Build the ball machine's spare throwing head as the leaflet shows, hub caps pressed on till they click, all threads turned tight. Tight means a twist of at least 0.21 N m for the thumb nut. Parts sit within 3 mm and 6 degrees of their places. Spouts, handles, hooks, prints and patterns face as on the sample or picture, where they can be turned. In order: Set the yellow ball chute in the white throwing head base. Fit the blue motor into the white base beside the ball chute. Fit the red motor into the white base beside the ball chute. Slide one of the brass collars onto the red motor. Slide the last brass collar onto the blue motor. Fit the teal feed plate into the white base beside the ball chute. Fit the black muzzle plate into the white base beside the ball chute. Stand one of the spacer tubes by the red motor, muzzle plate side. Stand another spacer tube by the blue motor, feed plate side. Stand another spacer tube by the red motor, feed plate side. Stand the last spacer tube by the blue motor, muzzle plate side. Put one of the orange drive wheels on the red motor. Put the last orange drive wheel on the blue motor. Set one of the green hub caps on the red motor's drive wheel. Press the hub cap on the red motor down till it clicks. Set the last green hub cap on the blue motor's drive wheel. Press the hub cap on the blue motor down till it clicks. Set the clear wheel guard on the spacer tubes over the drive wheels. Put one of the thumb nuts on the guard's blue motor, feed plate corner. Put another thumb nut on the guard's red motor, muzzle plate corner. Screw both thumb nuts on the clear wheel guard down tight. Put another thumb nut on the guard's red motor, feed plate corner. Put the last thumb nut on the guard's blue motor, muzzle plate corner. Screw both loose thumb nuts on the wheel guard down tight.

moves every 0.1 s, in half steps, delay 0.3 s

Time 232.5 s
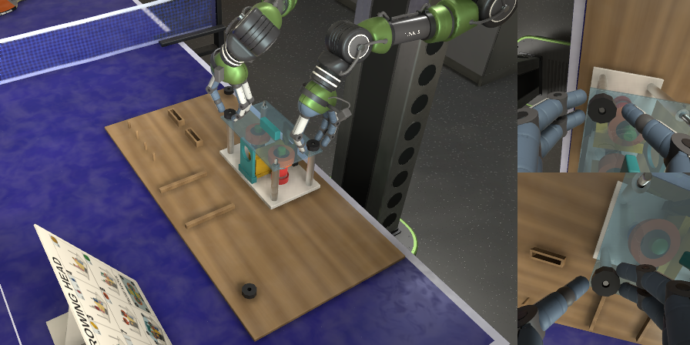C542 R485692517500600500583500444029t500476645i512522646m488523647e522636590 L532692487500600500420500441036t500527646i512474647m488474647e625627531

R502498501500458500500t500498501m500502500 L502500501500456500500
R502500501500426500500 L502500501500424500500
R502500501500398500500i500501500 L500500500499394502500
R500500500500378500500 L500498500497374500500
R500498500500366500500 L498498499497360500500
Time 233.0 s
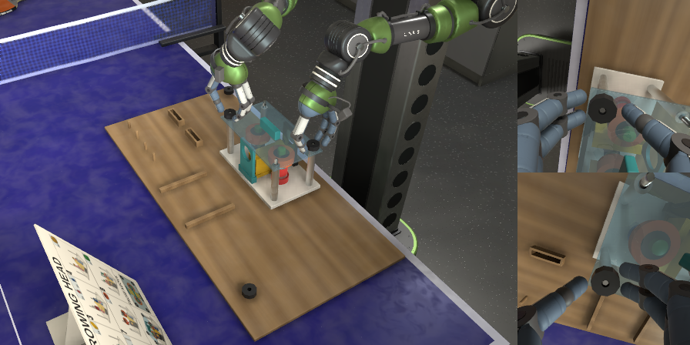C542 R485692517500600500584500446032t500475645i512524646m488524647e522636591 L532692487500600500421500439036t500527646i512474647m488475647e625627530

R499498502499360502500 L498498499497354500500
R499498502497358500500 L500498500497352500500
R499498502496358502500t500502500i500499500m500498500 L502498501497352500500t500497500i500503500m500502500
R498496499496384502500t500505500i500496500m500495500 L502496501498378499500t500494500i500506500m500505500
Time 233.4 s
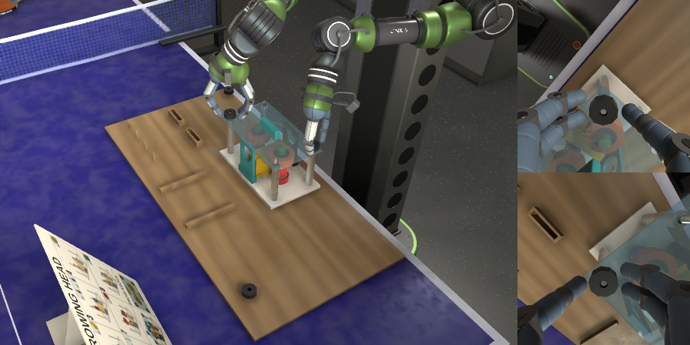C542 R485693516501600501600499506034t500474646i512525646m488525647e525637600 L533693487501600501474501404036t500527646i512474647m488475647e621630522

R498496499496420505500t500505500m500495500 L502496501500416497500t500494500m500505500
R498496499497472503500t500504500i500496500m500496500 L502498501500474497500t500494498i500505499m500505499
R502498501499516502500t500504499i500498500m500498499 L502500501501528498500t500487495i500511497m500510497
R500500503500550500500t500508497i500495499m500494498 L502500501500568500500t500491497i500508498m500507498
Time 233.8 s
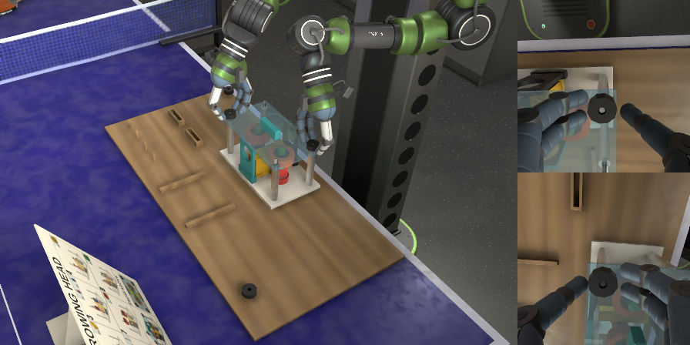C542 R485693516501600501569498572031t500476646i512524646m488523647e527638609 L532692486499600500549500413031t500525646i512477647m488477647e609634518

R500500503500566500500t500506497i500497499m500495498 L502498501500588500500t500493498i500507498m500505499
R500498503500572500500 L502498501500596500500t500494499i500506498m500504499
R502498501499572502500t500506498i500497499m500495499 L502498501500600500500i500507498
R502498501499572502500t500509497i500496498m500493498 L502498501499600502500t500493498m500505499
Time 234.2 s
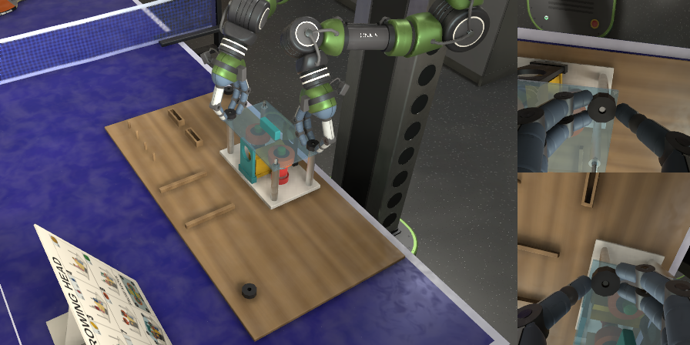C542 R485692516500600500566500575024t500479645i512520646m488521646e528638610 L532693486500600500550500413022t500520645i512480647m488481646e608635518

R502498501499572502500i500495498 L502498501499598502500t500494498i500506498
R502498501500562500500t500504499i500498500m500497499 L502498501499582502500t500498499i500503499m500502499
R502496501500548500500t500499500i500501500m500501500 L502498501499560502500t500501500i500499500m500499500
R502498501500514500500t500498500i500502500m500502500 L502498501499514502500t500502500i500498500m500498500
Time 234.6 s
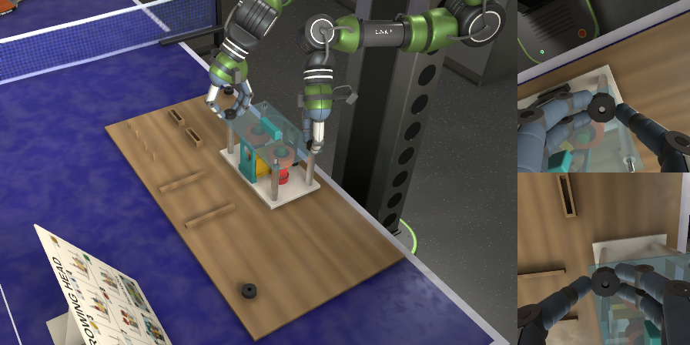C542 R485693516500600500589500545023t500480645i512519646m488520646e526638607 L532692486500600501500501400022t500520645i512480647m488481646e617632520

R502498501502478501500t500497500i500503500m500503500 L502498501499468502500t500503500i500497500m500497500
R502498501502450501500t500497500i500503500m500503500 L502500501500432500500t500504500i500496500m500496500
R500498500500434500500 L502500501500412500500
R500500500500428500500i500502500 L502500501500404500500t500503500
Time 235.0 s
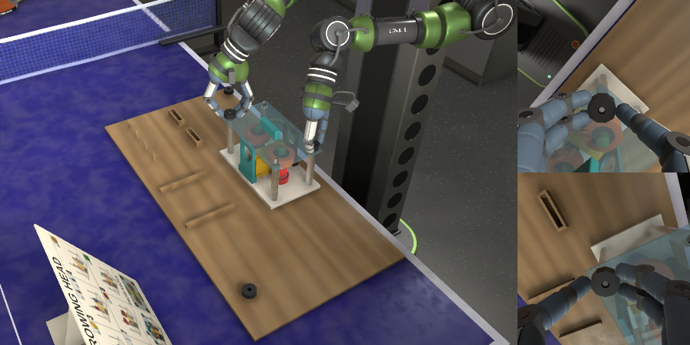C542 R485693516500600500598500519025t500478645i512520646m488521646e525638603 L532692486500600500465500406025t500521645i512479647m488480646e622630522

R500498500497428500500t500498500m500501500 L502498501498402499500m500498500
R502498501499428502500i500502500m500501500 L502498501498402499500
R502498501499428502500t500500501i500500501m500499501 L502498501498402499500t500499500i500503499m500502500
R502498501499438502500t500504501i500497501m500496501 L502498501500418500500t500496500i500506499m500505500
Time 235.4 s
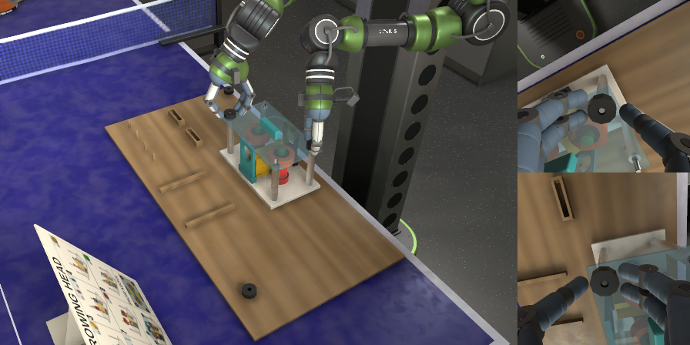C542 R485692516500600501588500547031t500476645i512523646m488524646e526638606 L532693486500600500505500400033t500525645i512475647m488476647e616632520

R500500500499454502500m500495500 L502498501500442500500i500505500
R500500500498486499500t500502500i500498500m500498499 L502498501500488500500t500496500i500504500m500504500
R500500503500522500500t500509497i500493498m500492498 L502500501500534500500t500495499i500503499m500504499
R500498503500550500500t500502500i500499500m500499500 L502500501500570500500t500488496i500509497m500509497
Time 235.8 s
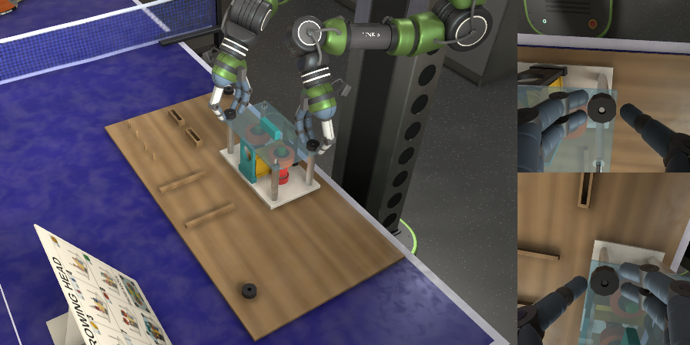C542 R485692516500600500564500577031t500475646i512524647m488524647e528638610 L532692486500600500554500416031t500525645i512477646m488477647e608635518

R502498501500566500500t500505499i500496499m500495499 L502500501500588500500t500490496i500508497m500507497
R502498501500572500500t500510497i500494499m500492498 L502498501500596500500t500493497i500506498m500505498
R500498503500574500500i500494498 L502498501498598499500i500507498
R500498503499574502500t500506498i500498499m500495498 L502498501498600499500t500491497i500509498m500507498
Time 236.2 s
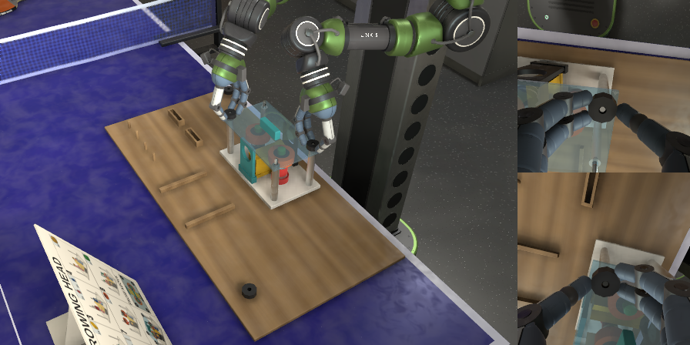C542 R485693516500600500565500576024t500479645i512520646m488520647e528638610 L532693486500600500549500413022t500520645i512480646m488481646e608634518

R500498503499574502500t500504499m500496499 L500498503499598502500t500489496i500510497m500509497
R502498501499562502500t500502500i500499500m500498500 L502496501499584502500t500495499i500505499m500504499
R502498501500548500500t500499500i500500501m500499500 L502496501499560502500t500501500i500499500m500499500
R502498501500528500500t500499500i500501500m500501500 L502496501499536502500t500502500i500498500m500498500
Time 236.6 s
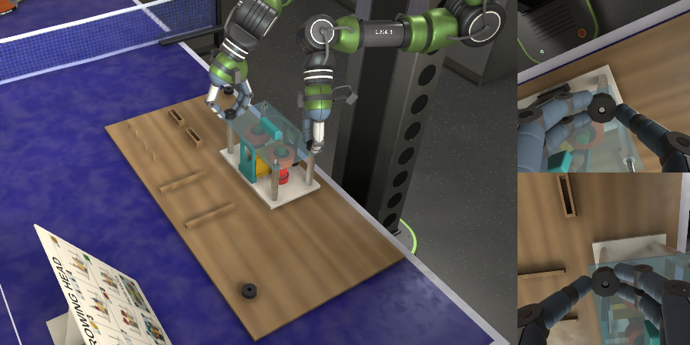C542 R485693516500600500589500545022t500480645i512519646m488520647e526638606 L532693486501600500500500400022t500519644i512480646m488482646e616632520

Rt500497500i500503500m500502500 L502498501t500503500i500497500m500496500
R500498500500506500500t500496500i500505500m500503500
Ri500505500m500503500
Lt500501500i500498500m500498500
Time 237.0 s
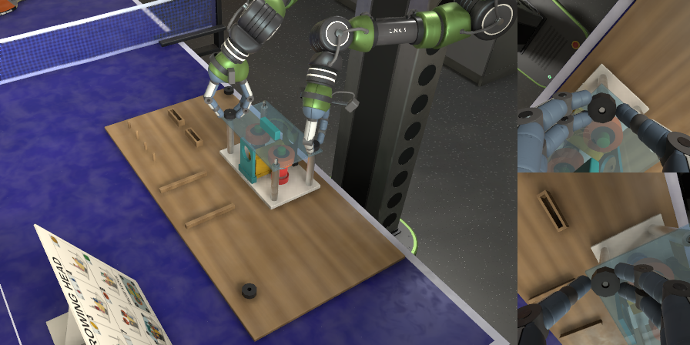C542 R485693517500600500598500517025t500478646i512519647m488521647e525637603 L532692487501600500463500407025t500521644i512479646m488481646e622630522

Rt500499500 Lt500502501m500498501
Rt500499500m500501499 Lt500503501i500498500m500498501
hold
Lm500499500
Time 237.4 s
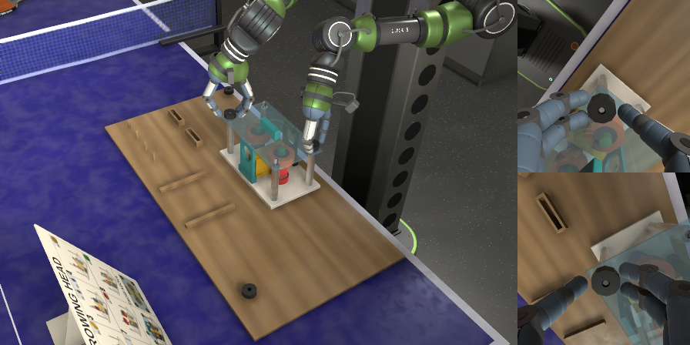C542 R485692516500600500599500515033t500474646i512525646m488525647e525637602 L532692486500600500460500408030t500524645i512476646m488477646e623629523

L500500503m500499500
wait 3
R502500501500458500500 L502500501500462500500
R503500500500416500500 L502500501500424500500
R503500500500382500500 L502500501500392500500
R502498501499374502500t500505500i500496500m500496500 L502498501497380500500
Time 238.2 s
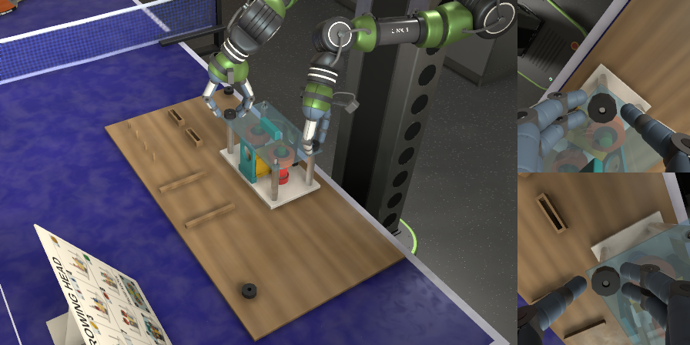C542 R485692516500600500599500515034t500474646i512525646m488525646e525637602 L532692487500600500461500408034t500526645i512475647m488475647e623629523

R500498500497398503500t500506500 L502498501498376499500
R497498500497432503500t500506500i500496500m500496500 L502498501498380499500t500496500i500504500m500504500
Rt500500499i500496500m500496500 L502498501498404499500t500495500i500505500m500505500
R500498500499490502500i500496500m500496500 L502498501498436499500t500495500i500505500m500505500
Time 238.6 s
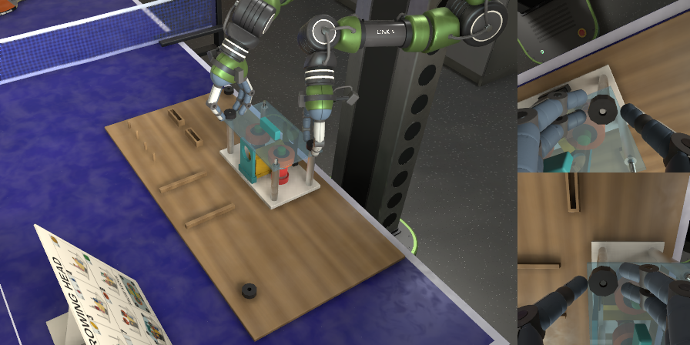C542 R486693516501600501579498561033t500475646i512524646m488525646e527638608 L532693487500600501506501400034t500526645i512475647m488475647e616632519

R502498501500522500500i500496500m500496500 Lt500495500i500505500m500505500
R502498501500550500500t500506499i500496499m500497499 L502498501501490498500t500501500i500505500m500505500
R500498503498572499500t500519493i500487495m500487495 L502498501501522498500t500501500i500500499m500505500
R502498501497584500500t500529486i500479490m500478490 L502500501500552500500t500492497i500505498m500505498
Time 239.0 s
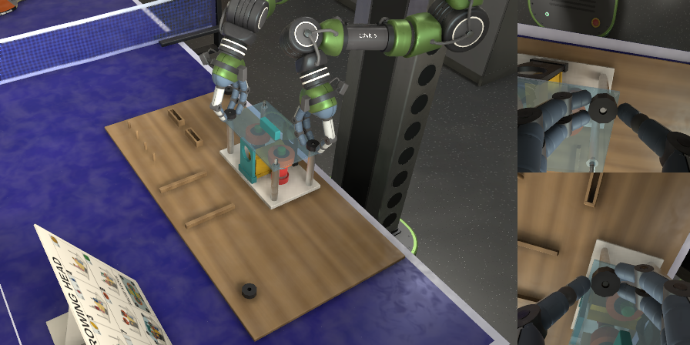C542 R485693516500600500558500581026t500478645i512520647m488520646e528638610 L532693487500600499558500418026t500522646i512479647m488479647e607635518

R502498501499590502500t500532483i500476489m500474489 L503500500500576500500t500477491i500514495m500513494
R502496501499590502500m500474489 L503498500500588500500t500473488i500519493m500517493
R503496500500592500500t500530484 L502498501500592500500t500474488i500521492m500518493
R502496501500592500500 L502498501500594500500t500473486i500523490m500520491
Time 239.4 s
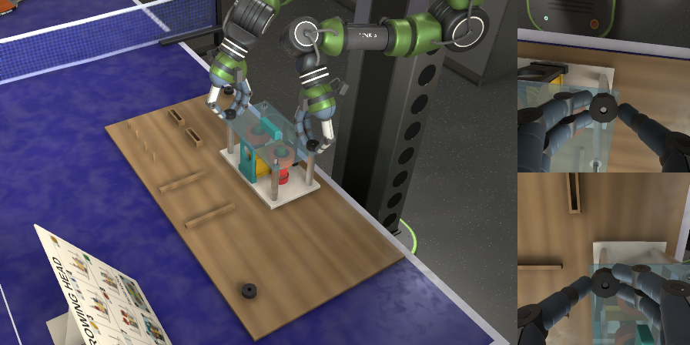C542 R485693516501600500583500555020t500481644i512516645m488519646e527638608 L532693487500600500549500413023t500521645i512481646m488483647e607635518

R502496501502592501500 L503498503499594502500t500470484i500526489m500523490
R500496500500586503500 L503496503499594502500t500469483i500527488m500524489
R500496500500564503500 L503496503499594502500
L503496503499590502500
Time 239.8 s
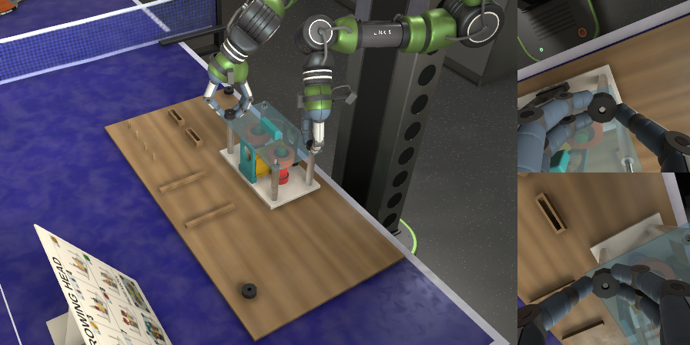C542 R485693517501600500599499510019t500481644i512515645m488519646e525638603 L532693486501600500504500400019t500518644i512481646m488484646e615633519

L502496501497566500500
L503496500497540500500
hold
hold
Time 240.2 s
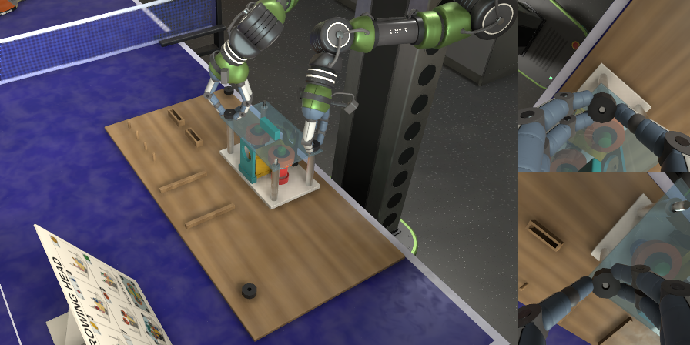C542 R485693517500600500598500480019t500482644i512516645m488519646e524637597 L532693487500600501462501408019t500518644i512481646m488484646e622630523

Rt500529485m500473488
hold
Rt500522490i500483494m500479492 L503496500499502502500t500476489i500521492m500519492
R501496498500498500500t500508497i500494498m500493498 L503496500499496502500t500492497i500507498m500507498
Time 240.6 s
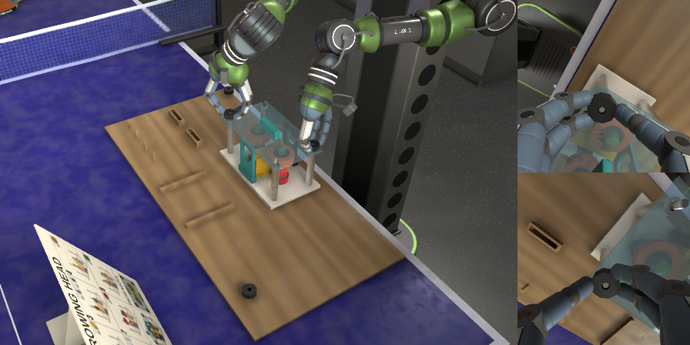C542 R485693517500600500597500478019t500482644i512516645m488519646e524637596 L532693487500600500448500415019t500518644i512481646m488483646e624629524

R501496498502492501500t500499500i500501500m500501500 L503496500499492502500t500501500i500499500m500499500
Rt500498500i500502500m500502500 L503496500500492500500t500502500i500498500m500498500
R501498498499494502500t500497500i500503500m500502500 Lt500503500i500497500m500497500
Rt500497500i500504500m500503500 Lt500503500i500497500m500497500
Rm500503500 Lt500505500i500496500m500493500
